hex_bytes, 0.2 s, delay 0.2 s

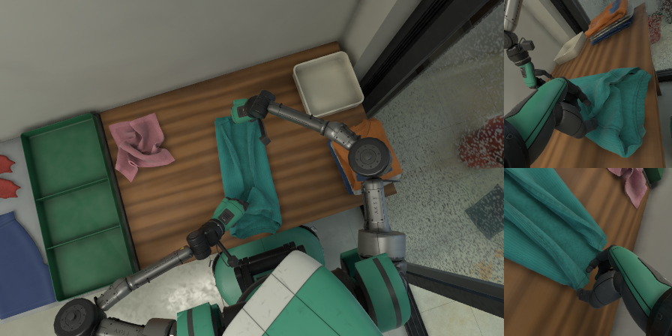R -4 1131 370, 30 91 29, -94 34 -8, 20, tips 15 22 124, 15 72 125, 6 42 72, -10 40 62, -21 39 58. L -37 1119 44, 15 98 15, -62 21 -75, 15, tips 15 -26 124, 15 -68 125, 7 -44 71, -10 -41 65, -22 -39 56. Base. Camera 1164, 0 99 17, 100 0 0

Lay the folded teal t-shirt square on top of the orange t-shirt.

7FC7DE808800800800CAD80080C7FF80080080080080C80B8007FF8128008008007FD81E7F2800800800DA68008008008008008008018058108008008007FA7FD80C800800800
